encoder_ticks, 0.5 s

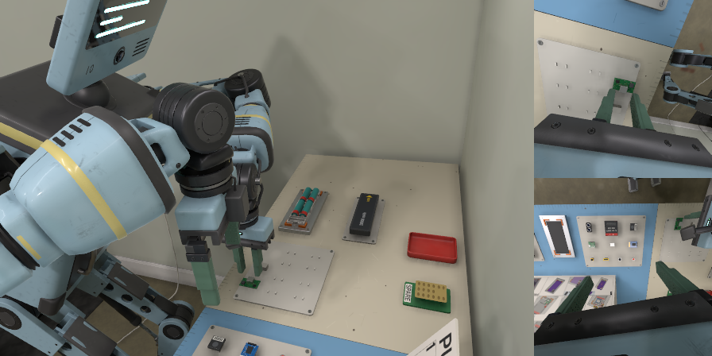R joints 147 59 -93 108 -71 104 -129, 459 -312 246, 0 0 -100, 0 100 0, 110. L joints 129 -2 -105 91 99 -74 168, 428 -85 39, 0 -1 -100, -98 22 0, 28. Torso joints 355. Camera 615 -711 590, -18 87 -47, 98 15 -10
3719,2723,987,3277,1239,3231,576,110,3517,2029,848,3087,3169,1208,3960,28,355

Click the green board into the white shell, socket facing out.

3719,2723,987,3277,1239,3231,576,110,3497,2027,834,3083,3149,1222,3962,28,355
